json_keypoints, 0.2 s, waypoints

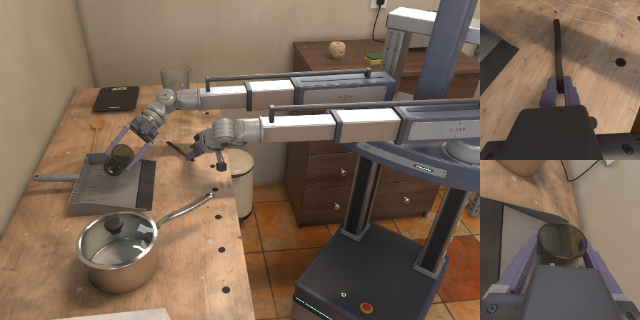R 738 -611 104, 92 8 -40, 35 -63 69, 62. L 523 -537 31, -12 -70 -71, -99 17 0, 11. Camera 1253 237 757, -64 -51 -58, -62 79 0
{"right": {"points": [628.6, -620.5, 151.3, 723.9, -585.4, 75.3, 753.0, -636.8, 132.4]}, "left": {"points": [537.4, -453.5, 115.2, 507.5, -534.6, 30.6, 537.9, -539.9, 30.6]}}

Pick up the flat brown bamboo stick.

{"right": {"points": [627.9, -619.4, 182.1, 725.7, -587.3, 110.6, 750.8, -632.8, 161.3]}, "left": {"points": [537.5, -451.9, 145.6, 512.9, -535.0, 62.0, 532.8, -538.4, 62.0]}}
